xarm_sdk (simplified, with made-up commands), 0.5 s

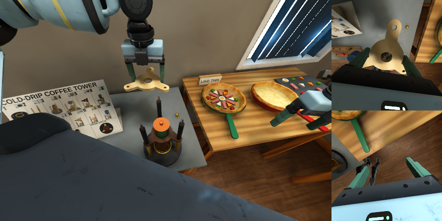R 483 -300 1042, 0 0 -100, 24 -97 0, 104. L 459 204 1109, 1 0 -100, 31 -95 0, 91. Base. Head 20 52. Camera 161 26 1354, 58 21 -78, 34 -94 0
right.set_servo_cartesian([483.4, -300.2, 1042.4, -179.9, 0.1, 13.8])
right.set_gripper_position(804)
left.set_servo_cartesian([458.5, 204.2, 1109.5, 180.0, -0.3, 18.2])
left.set_gripper_position(704)
base.move(0.0, 0.0, 0.0)
head.move(20.2, 51.6)

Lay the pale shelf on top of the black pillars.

right.set_servo_cartesian([483.2, -300.3, 1041.9, -179.9, 0.0, 13.7])
left.set_servo_cartesian([369.6, 124.6, 1110.9, 179.8, 0.2, 27.6])
left.set_gripper_position(658)
base.move(-0.1, 0.0, 0.0)
